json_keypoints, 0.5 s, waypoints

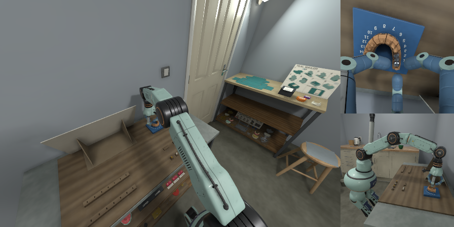R 623 -149 66, -3 0 -100, 30 96 -1, 25, tips 0 -20 132, 18 10 132, -18 11 132. Base. Camera 41 154 650, 60 -51 -61, -64 -77 0
{"arm": {"points": [627.2, -148.1, 185.6, 616.5, -170.0, 65.9, 629.8, -127.3, 65.3], "thumb": [0.0, -20.0, 132.1], "index": [17.5, 10.3, 132.0], "middle": [-18.0, 10.6, 132.2]}, "base": [0.0, 0.0, 0.000]}

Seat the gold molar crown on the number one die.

{"arm": {"points": [565.7, -136.5, 193.9, 546.2, -152.0, 74.5, 578.0, -121.8, 73.5], "thumb": [0.0, -20.4, 132.7], "index": [17.3, 10.0, 132.7], "middle": [-17.7, 10.2, 132.9]}, "base": [-0.2, 0.1, 0.000]}
